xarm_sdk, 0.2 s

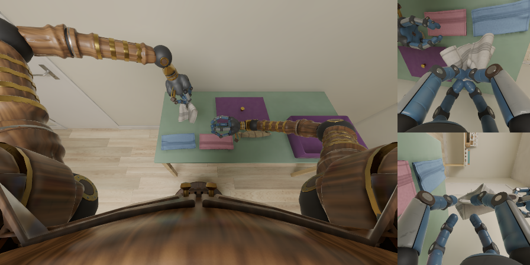R 567 -104 982, 0 100 -9, 71 6 70, 45, tips 0 -32 179, 32 0 179, 0 32 179, -32 0 179. L 640 74 1178, 4 -27 -96, -67 71 -22, 7, tips 0 15 175, 10 4 174, -2 -12 173, -13 -2 174. Base. Head 0 62. Camera 103 -1 1786, 46 0 -89, 0 -100 0
right.set_servo_cartesian([567.0, -103.7, 982.2, 97.1, -44.8, 175.2])
right.set_gripper_position(194)
right.move_thumb(0.0, -32.0, 178.5)
right.move_index(32.4, 0.4, 179.2)
right.move_middle(0.3, 32.3, 178.8)
right.move_ring(-31.8, -0.3, 179.3)
left.set_servo_cartesian([640.3, 74.3, 1178.1, -166.9, -8.6, -138.7])
left.set_gripper_position(28)
left.move_thumb(0.0, 14.6, 175.3)
left.move_index(10.3, 4.3, 173.6)
left.move_middle(-2.3, -11.5, 173.0)
left.move_ring(-13.0, -1.7, 174.1)
base.move(0.0, 0.0, 0.0)
head.move(0.0, 62.1)

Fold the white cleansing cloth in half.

right.set_servo_cartesian([567.1, -103.7, 982.1, 97.2, -44.8, 175.1])
right.set_gripper_position(195)
right.move_thumb(0.0, -32.1, 178.5)
right.move_index(32.6, 0.4, 179.1)
right.move_middle(0.3, 31.6, 178.8)
right.move_ring(-31.9, -0.3, 179.3)
left.set_servo_cartesian([622.4, 74.2, 1190.5, -166.5, -10.4, -138.2])
left.set_gripper_position(0)
left.move_thumb(0.0, 1.6, 167.3)
left.move_index(-7.2, -0.1, 161.5)
left.move_middle(-0.2, 4.6, 162.3)
left.move_ring(5.7, -0.2, 161.5)
base.move(0.0, 0.1, 0.0)
head.move(0.1, 62.1)
